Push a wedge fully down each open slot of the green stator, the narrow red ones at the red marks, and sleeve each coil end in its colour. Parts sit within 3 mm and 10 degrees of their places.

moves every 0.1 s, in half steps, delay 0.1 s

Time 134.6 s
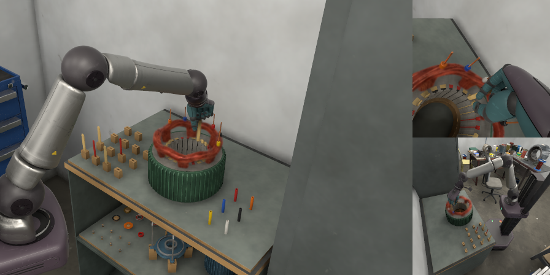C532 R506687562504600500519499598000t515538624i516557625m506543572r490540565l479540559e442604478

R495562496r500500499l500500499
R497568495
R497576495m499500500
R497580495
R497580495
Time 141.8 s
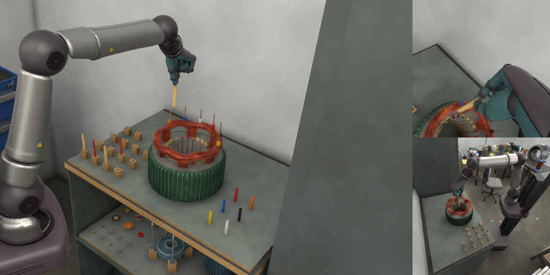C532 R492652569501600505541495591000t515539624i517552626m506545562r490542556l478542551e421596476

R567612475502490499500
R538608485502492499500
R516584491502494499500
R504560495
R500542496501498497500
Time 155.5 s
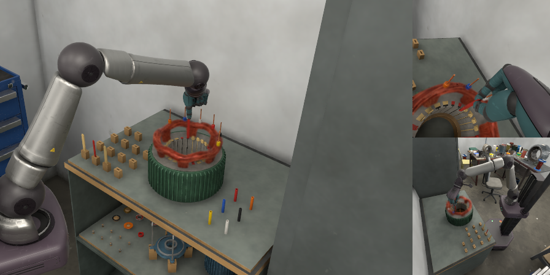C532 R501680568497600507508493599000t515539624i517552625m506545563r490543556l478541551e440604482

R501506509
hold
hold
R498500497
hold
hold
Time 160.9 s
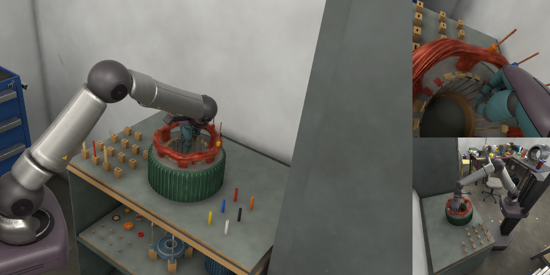C532 R500707563503600504467497594000t515537625i516556626m506543574r490540565l479539559e454614484

hold
R499510498
R499492498
R500462496
R495428491
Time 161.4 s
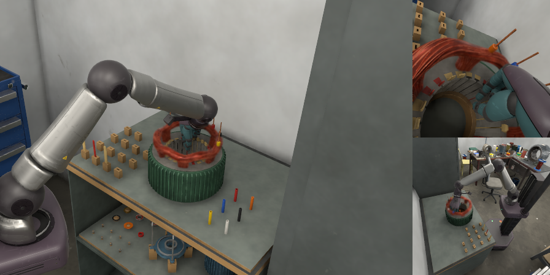C532 R500707563503600503467498594000t515537625i516556626m506544575r490540565l479539559e454614484

R477388492m500500499
R451370496497502499500
R413382502498510501500
R377414506498522501500
R350458508499538503500
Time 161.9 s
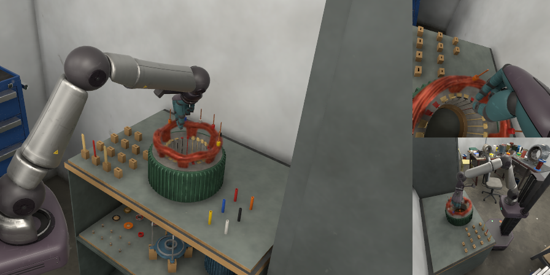C532 R488682563503600501472500596000t515537625i516556626m506544575r490540565l479539559e437602479

R339490510501552502500t500495500i499505500
R338520508501560502500
R343534508501562502500t500496500
R365542506501556502500i500502500
R389540504501548502500
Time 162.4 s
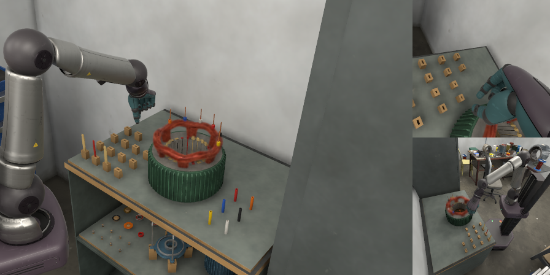C532 R456685565502600500510500599004t515533625i515560626m506544575r490540565l479539559e415594471

R405538504501542502500
R412538504501538502500
R417540504501536502500
R421542504501536502500
R423542503501536502500
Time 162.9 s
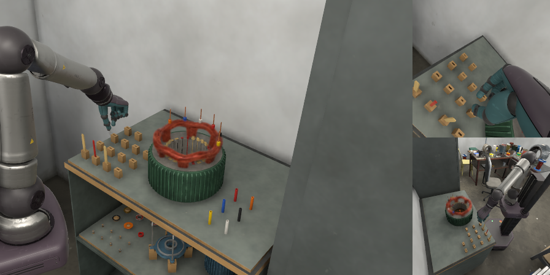C532 R434695566501600500542500591004t515533625i516560625m506544575r490540565l479539559e405593470

R429544504501534502500
R437546504501532502500
R460534502501522502500
hold
hold
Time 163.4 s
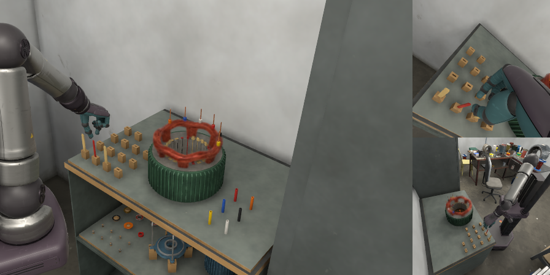C532 R422703567500600500559500581004t515533625i516560625m506544575r490540565l479539559e401594475

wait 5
R501500497
hold
hold
R499514498500502500500
R498528497
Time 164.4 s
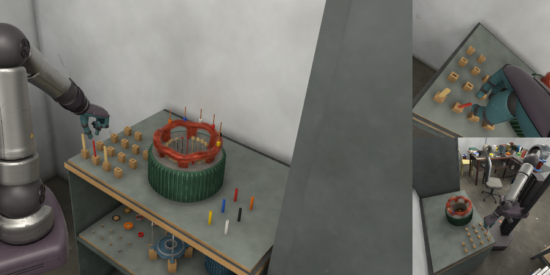C532 R422704567499600500560500580004t515533625i516560625m506544575r490540565l479539559e400594476

R495538496
R496534498t500506500i500495500
R498526497
R501518497t500506500i500495500
R501510497t500505500i501494500
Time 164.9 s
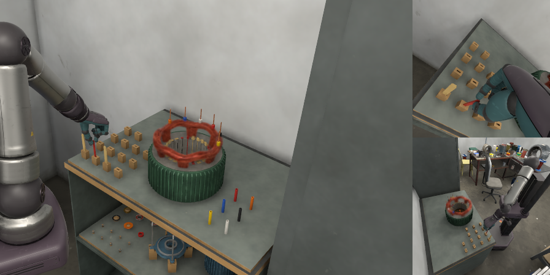C532 R422710567499600500560500580000t515538625i516557626m506544574r490540565l479539559e399595481

Rt500505500i501495500
R499500498t500504498i501496498m500500499
Rt501508496i501492496m500500497r500501498l500500498
Rt502512495i502489495r500500497l501500497
Rm500500497
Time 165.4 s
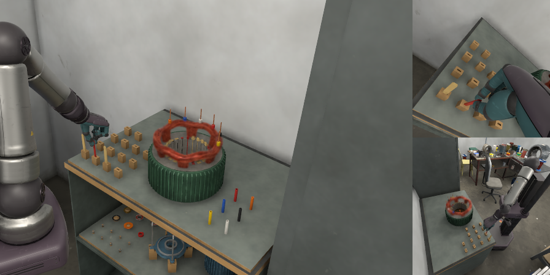C532 R422711567500600500560500580000t515540624i516553626m506544573r490540564l479539558e398596482

Rt501512496i502489496m500500497r500500497l501501497
R499494498m500500497r500500497
R499472498i502488496m500500497l500500498
R503444498500498500500m500500497r500500497l500500498
R517412497502490499500
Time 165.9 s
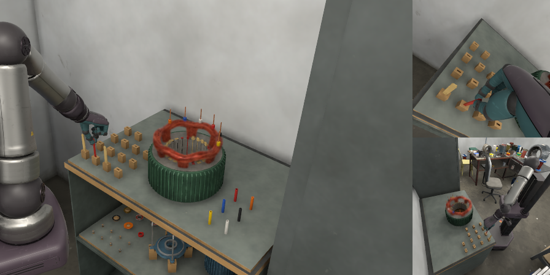C532 R422707567500600500560500580000t515541624i517554626m506544568r490540560l479540554e400595479

R535390496502482499500i501488495m500500497r500501497l500501498
R557384495503474501500
R575390494503470501500t503511496m500500497l500501498
R590398496502468499500t503511497m500501498r499501499
R600404498502468499500
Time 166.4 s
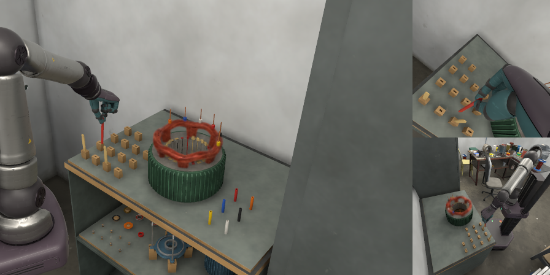C532 R435684566500600501545499589000t514541624i517554626m506544564r490541557l478541551e403592464

R611408496502468499500
R622410495503466501500t503511496r500502499l500501500
R634416492504464500500
R644424493504462500500
R648440493504462500500e562516571
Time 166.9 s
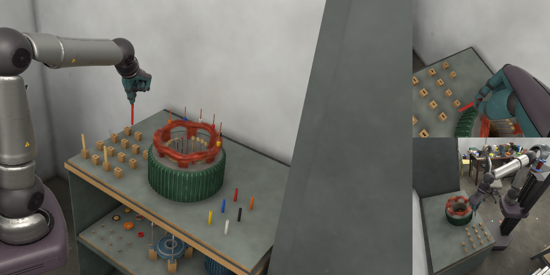C532 R458667566499600503524498597000t515541624i517554626m506545563r490543556l478542551e406593466

R656462493504462500500
R651494494503462498500
R638540492503464498500
R609574493503466501500
R568586493503474501500
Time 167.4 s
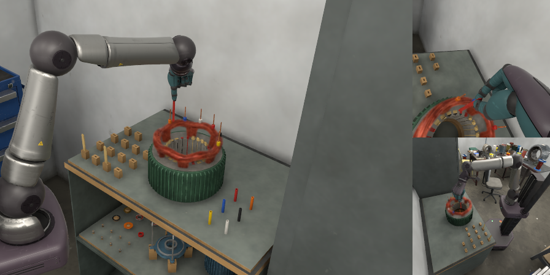C532 R491664565498600504496496600000t515541624i517554626m506545563r490543556l478542551e424598482

R532574495502480499500
R510556497502486499500
R502538496502490499500
hold
hold
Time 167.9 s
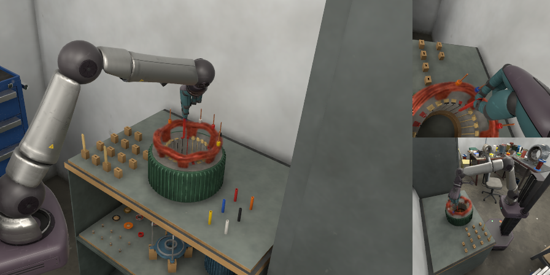C532 R498678565497600505482494598000t515541624i517554626m506545563r490543556l478542551e437605488

R498500497
hold
hold
R499500505505500501500t504511497
R496502514509500504500
R496506516
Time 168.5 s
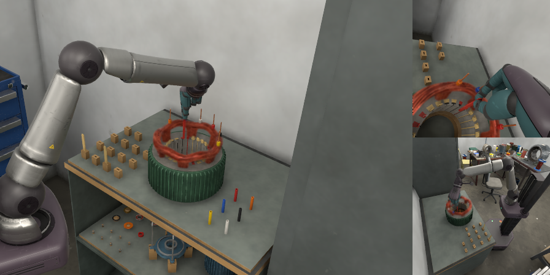C532 R497679566497600507482493598000t515541624i517554626m506545563r490543556l478542551e437605488

R495508515
R496506509
R498504504
R499502498502500499500
hold
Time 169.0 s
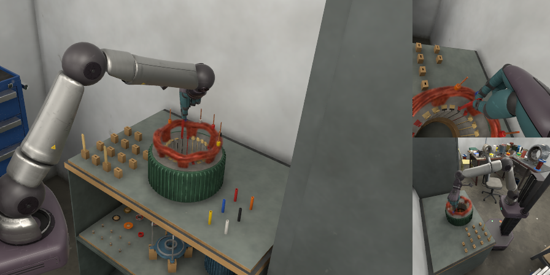C532 R497681569496599509482490598000t516541625i517554626m506545563r490543556l478542551e439606488

hold
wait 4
R500496496
hold
hold
hold
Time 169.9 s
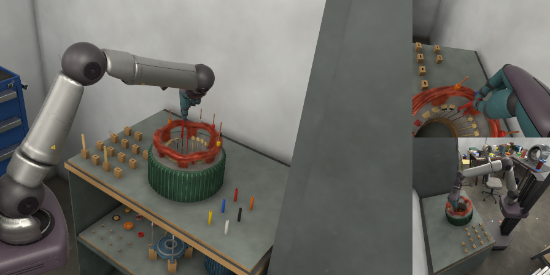C532 R497681568496599510482490598000t516541625i517554626m506545563r490543556l478542551e439606488

R500492493500498500500
R501488486
R501488478
R501492474
R501496478501500502500
hold
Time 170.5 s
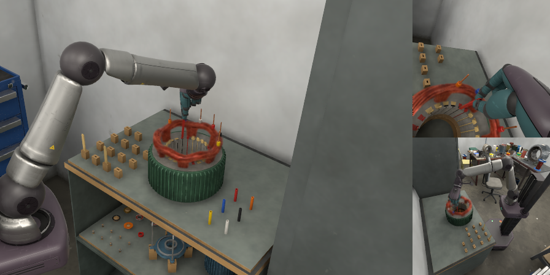C532 R497679565496599510481489598000t516541625i517554626m506545563r490543556l478542551e438605486

hold
hold
hold
R499502510492498498500
R496504521488498495500
R497506527488498495500
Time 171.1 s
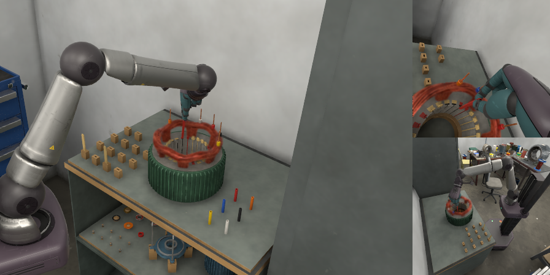C532 R497679565496600508481492598000t516541625i517554626m506545563r490543556l478542551e439606488

R496506521494500497500
R499506510
R499506503
hold
hold
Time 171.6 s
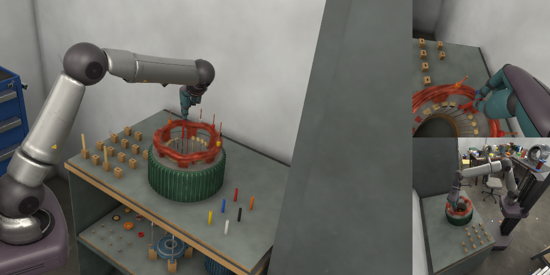C532 R497681569497600503481496598000t516541625i517554626m506545563r490543556l478542551e439607490

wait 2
R499500498
R499504498
R499508498
R498510497e498502508
R498512497
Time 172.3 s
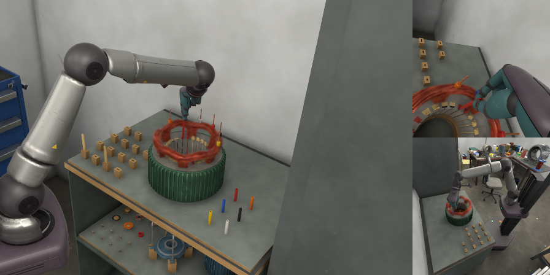C532 R497682569498600504481496598000t516541625i517554626m506545563r490543556l478542551e439607491

hold
hold
Rt502512495
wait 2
R498508497
R498510497t502509497i501492497
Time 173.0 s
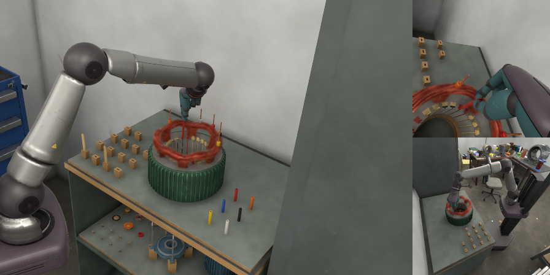C532 R497683569498600504481496598000t516541624i517554625m506545563r490543556l478542551e439608491

R498506497t500503499i500497499
R500498496t500499500i500501500
R500494496t500496500i500503500
R500490496t501495500i500505500
R498472497t500494500i499505500m500499505r500498504l501498502
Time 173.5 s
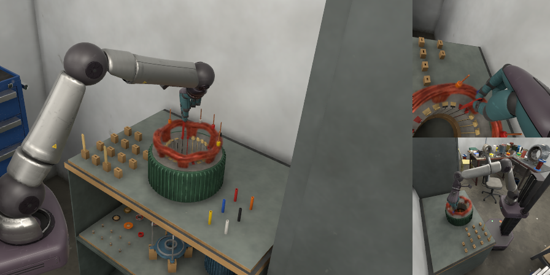C532 R497683569497600504480496598000t515539624i516556626m506545563r490543556l478542551e439608491

R500454496500498500500t500496500m500500505r500499503l500499503
R502446487500488500500i499501500m500500505r500498507l501498506
R503454482500480500500m500501504r500500504l500499503
R503472482500482500500m500500502r500499503l501498503
Rm500500502r500500502l500499503
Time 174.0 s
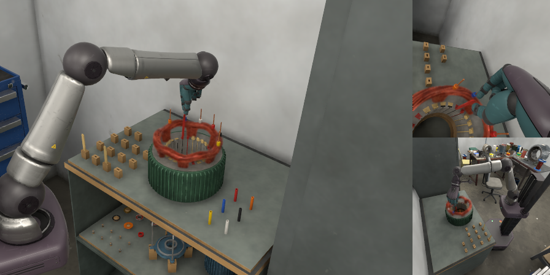C532 R498674568497600503473496596003t515534624i516560626m506545570r490541562l478540556e439607490

Rm500500502
Rr500500502
Rm500500502r500500502
R500500496502498499500t500503500i501496500m500499503r500499502
R502506487501488497500t499500500i500498499m500499501r500500501
R503516477500476496500t499503500i500497500m500499501
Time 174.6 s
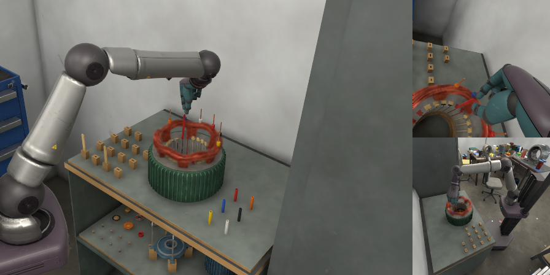C532 R498674567498600503469496595000t515535624i516557626m506544574r490540566l478539559e440607490

R503532473498464492500t500501500i500498500
R500546477498456492500t500502500i500499500
R500550484498462492500i500499500
R499546491500476496500
R497538495
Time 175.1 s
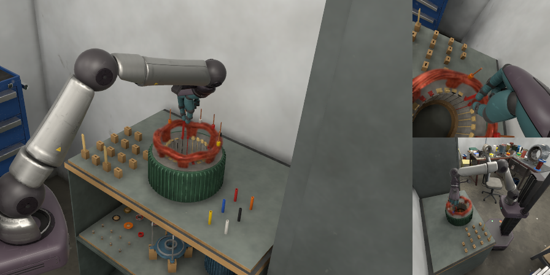C532 R499682563502600502446499584000t515537624i516556626m506544574r490541566l478539559e445611491

R497532495
R497530495
R498530497
R500540496
R499548494m500500501
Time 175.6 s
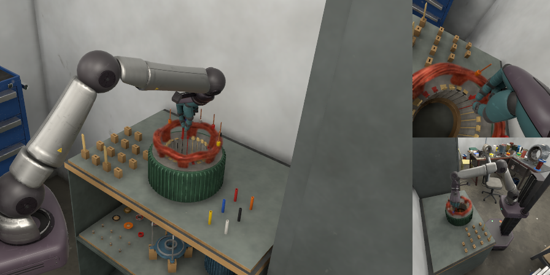C532 R498688563503600504444498583000t515537624i516556626m506543573r490541566l478539559e447612491

R499556494e506512515
R497560495
R498566497
R500572496m500500502
R500574496
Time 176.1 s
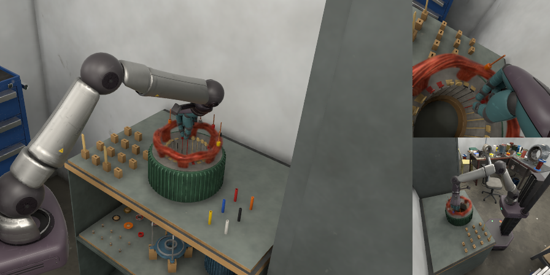C532 R498698563502600504444498583000t515537624i516556626m506543573r490541566l478539559e448614493

R500572496
R500562496
R500550496
R500534496
Ri500501500
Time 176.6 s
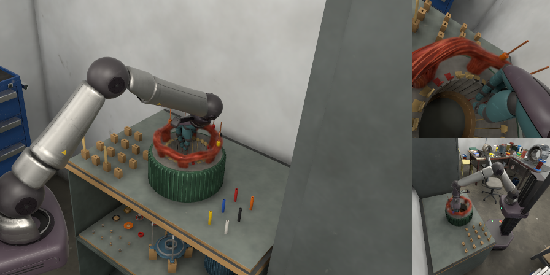C532 R498707563503600505444497583000t515537624i516555626m506543574r490541566l478539559e451617494

Rm499501502
hold
Ri500502500
hold
R498512497
R498494497
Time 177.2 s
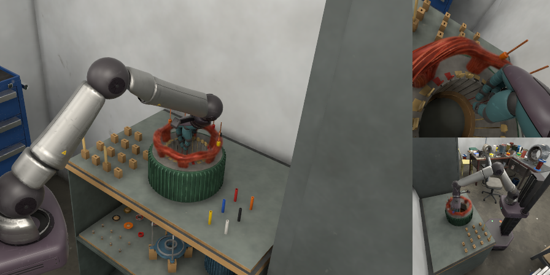C532 R498707563503600506444497583000t515537624i517555625m506544574r490541566l478539559e451617494

R499470494493502500500i499502501m500500501
R498442492495508499500
R485404490497524499500
R464382490498542501500i500499500m501500499
R429384493499554503500
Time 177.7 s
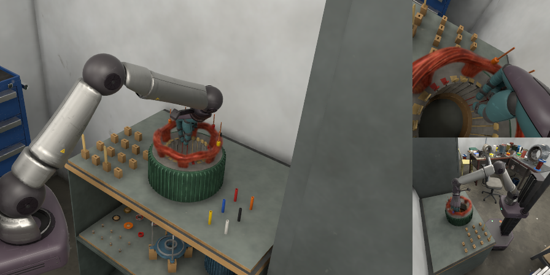C532 R498699562503600502448500586000t515537624i516557626m506544575r490541566l478539559e447613492

R397402493499560503500
R369436493501562502500
R355466493501562502500t500496500i499504499
R350498492501562502500
R353518493499560503500
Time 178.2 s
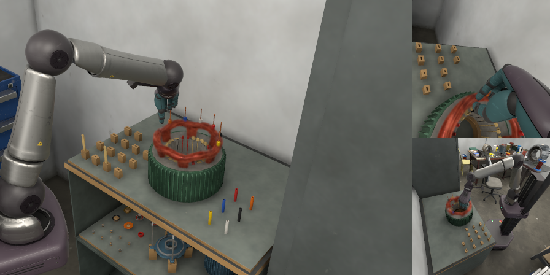C532 R472680561502600501495499600000t515535624i516558625m507544575r490541566l478539559e415594474

R369532493499556503500
R388536493499550503500
R404542493501544502500
R418548494501540502500
R428554495501538502500e480500505
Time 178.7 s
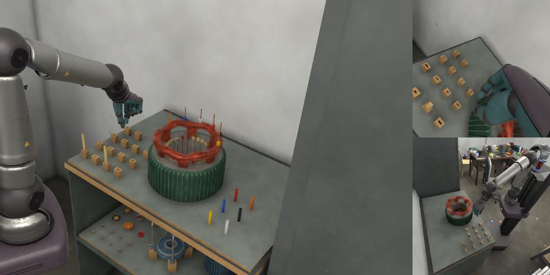C532 R448687559501600500531500595004t515533624i516560625m507544575r490541566l478539559e404592464

R436558498501536502500e477502520
R443562498500536500500
R453568499500534500500
R471552498500526500500
R490528499
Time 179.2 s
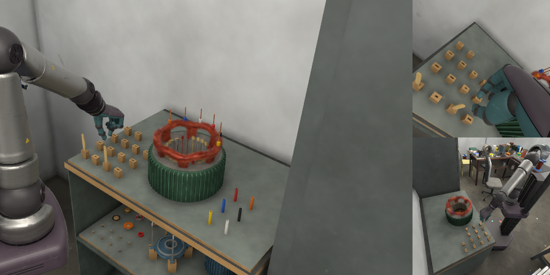C532 R434701559500600500556500583004t515533624i516560625m507544575r490541566l478539559e399593471

hold
hold
hold
hold
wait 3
R501514497503502501500
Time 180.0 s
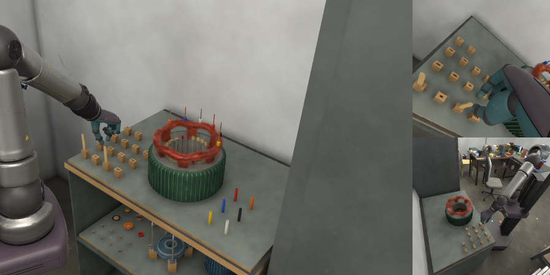C532 R433703559500600500560500580004t515533624i516560625m507544575r490541566l478539559e398593472

R501526497
R500536496
R500534496t500504500i500497500
R501526497
R501518497t500504500
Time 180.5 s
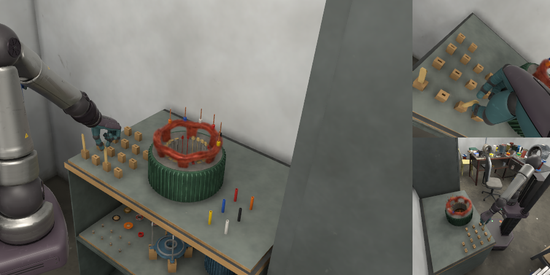C532 R433710559500600501560500580000t515536624i516558625m507544575r490541566l478539559e395595478

R501510497t500504500i500497500
Ri500497500
Rt500504500i500497500
Rt500504500i500496500
Rt500501500i500499500
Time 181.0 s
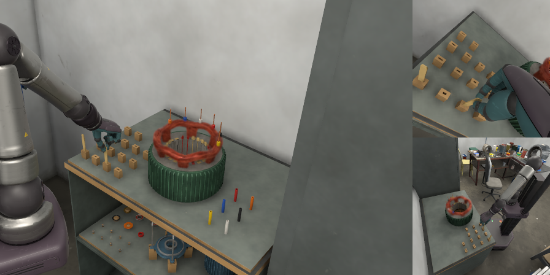C532 R433711559500600501560500580000t515540624i516556625m507544575r490541566l478539559e395595479

Rt501504498i501495498m500499498r500500499
Rt501509496i502491496m500500497r500500497l501501498
R499496498t501510496i502490496m500500497l501501497
R499472498t501510496m500500497r500500497
R502444499500498500500m500500497r500500497l501500498
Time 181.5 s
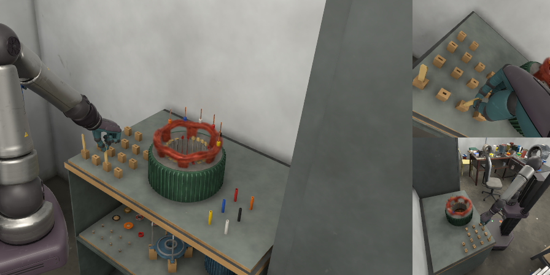C532 R433710559500600501560500580000t515541624i517554625m507544571r490541563l479540557e395595478

R513414499502486499500m500500497l500500498
R527398498502474499500t501509497m500500497r500500497l500500498
R540396498502468499500
R551402501503466501500m500500497r500500497l500501498
R557412502503464501500
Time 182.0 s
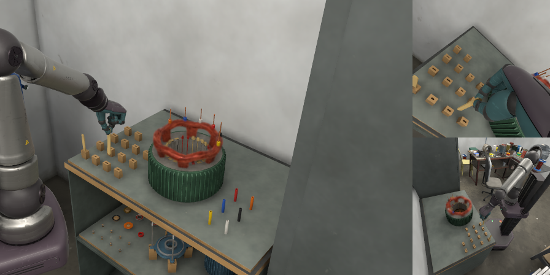C532 R438692559500600501549499587000t515541624i517554625m507544567r490541559l479540554e401592464

R567412505503462501500m500500497r500501498l500501498
R584408505503458498500
R600404505504454500500m500501498r499501499l500501498
R617404507504448500500
R631410507504446500500m500501498r499501499e544514600
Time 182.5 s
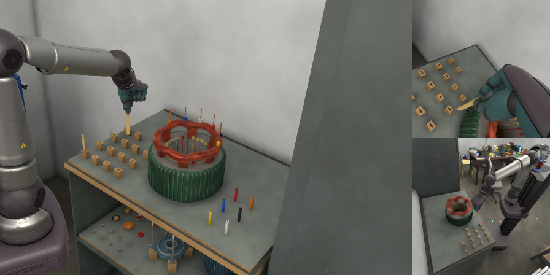C532 R458670561499600503516497599000t515541624i517554625m507545564r490542557l478541551e404593466

R647428510506444499500
R651458510506444499500
R641514509504444500500
R619562506504448500500
R577588502504456500500
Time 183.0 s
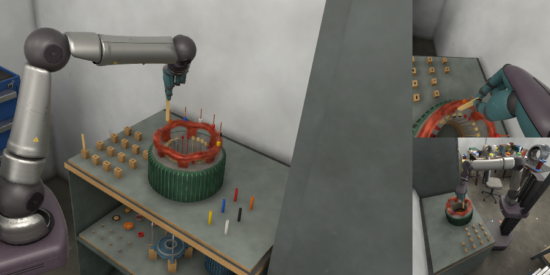C532 R489665563497600506475494597000t515541624i517554625m507545562r490542556l478542551e425602491

R540584498504468500500
R514564496503478501500
R502546496502484499500
R499526498
R499510498500496500500
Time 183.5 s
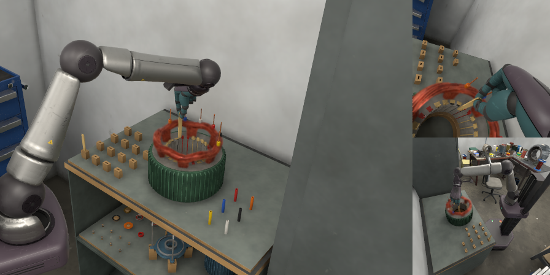C532 R494678564496600507458492590000t515541624i517554625m507545562r490542556l478542551e435608496

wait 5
R500498496
hold
hold
R498498497
hold
hold
R495500507500496500500
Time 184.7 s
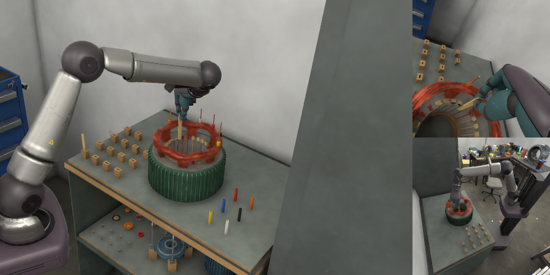C532 R494679564496600507458492590000t515541624i517554625m507545562r490542556l478542551e436609497

R493502516499490503500t502509497r500501499
R490506519
R493508516e504514519
R495506507
R497504502
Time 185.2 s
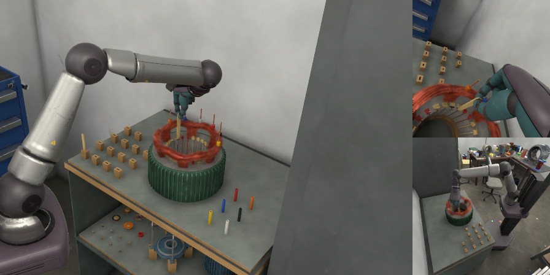C532 R493680567494600506454492588000t516541624i517554625m507545562r490543556l478542551e437611500

hold
hold
hold
R501500497
R501502497
R501506497
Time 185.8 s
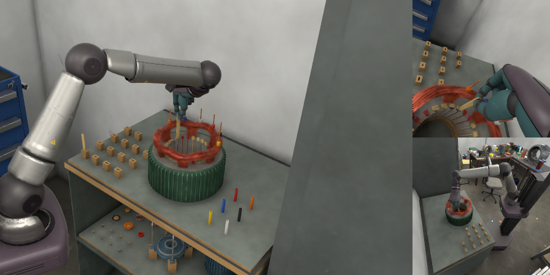C532 R493681567494600506454492588000t516541624i517554625m507545562r490543556l478542551e437611500

R500508496
R500510496
R500510496
R499510498
hold
